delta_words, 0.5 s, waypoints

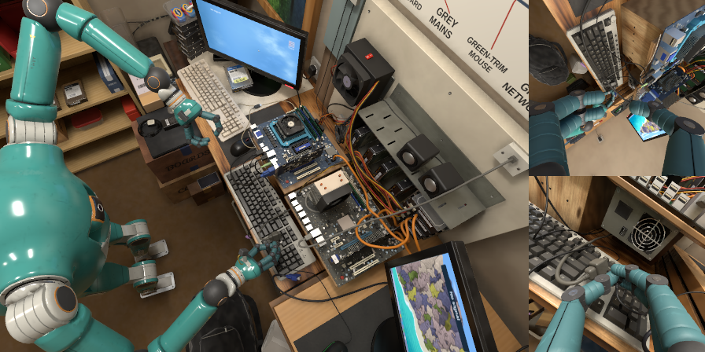R 48 946 173, 74 28 61, 65 -52 -56, 0, tips 0 -6 145, 12 0 144, -12 10 147. L -151 774 480, 63 63 -45, 77 -59 24, 30, tips 0 24 130, 12 -23 131, -12 -23 131. Base. Camera 1776, 2 91 42, 100 -2 0

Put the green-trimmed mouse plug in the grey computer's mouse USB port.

R right 20 up 9 away 3 tipnear 27 cw 1 tipright 20t500516492i500491495m500479490 L right 0 tipaway 0t500500500i500500500m500500500 B500500500
